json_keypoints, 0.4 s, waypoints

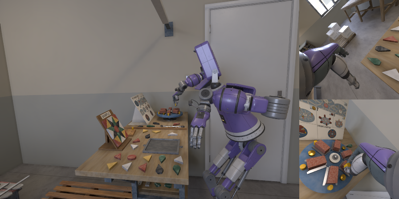R 236 -550 160, 1 0 -100, 32 -95 0, 4, tips 16 33 124, 17 58 125, 7 45 63, -10 44 56. L 415 423 158, 0 0 -100, -64 -77 0, 96, tips 15 12 123, 21 -106 124, 4 -106 125, -13 -107 122. Base. Camera 726 1174 480, -13 -98 -15, -99 13 -5
{"right": {"points": [235.6, -549.9, 280.5, 232.4, -538.5, 160.5, 240.1, -561.0, 160.5], "thumb": [16.2, 32.6, 123.7], "index": [17.0, 57.8, 125.2], "middle": [6.8, 45.0, 63.0], "ring": [-10.0, 43.5, 55.6]}, "left": {"points": [415.5, 423.2, 278.2, 377.8, 378.6, 158.4, 452.5, 467.4, 158.0], "thumb": [15.1, 12.0, 123.1], "index": [21.1, -105.7, 124.2], "middle": [4.0, -106.3, 125.3], "ring": [-12.5, -106.9, 121.6]}, "base": [0.0, 0.0, 0.000]}

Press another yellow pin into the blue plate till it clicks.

{"right": {"points": [172.6, -598.8, 257.7, 170.8, -588.8, 137.7, 174.5, -608.4, 137.7], "thumb": [18.2, 48.6, 118.6], "index": [18.8, 41.9, 118.6], "ring": [-10.0, 43.6, 55.7]}, "left": {"points": [415.3, 423.0, 278.6, 377.6, 378.5, 158.7, 452.3, 467.3, 158.4]}, "base": [0.1, 0.0, 0.000]}
